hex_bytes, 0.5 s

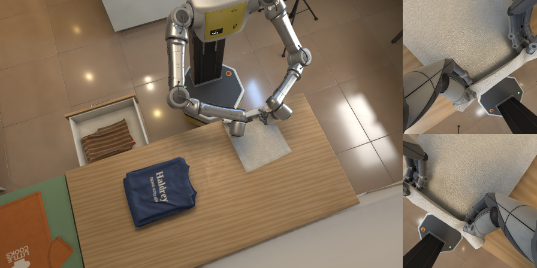R 196 1626 639, -18 57 80, 27 82 -51, 1, tips 17 41 134, 24 59 135, 7 56 136, -12 53 130. L 358 1628 708, -36 56 74, -11 -82 57, 3, tips 17 -40 134, 25 -59 135, 7 -59 134, -12 -55 132. Base. Camera 2459, 0 94 33, 100 0 0

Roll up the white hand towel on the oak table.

80084E7C36D57DC7F3FFF7EB74284D80888083480387282080085C80E8017C47A99357D681DFFF7EA8B684D8107988278057B68218007AF801800800800
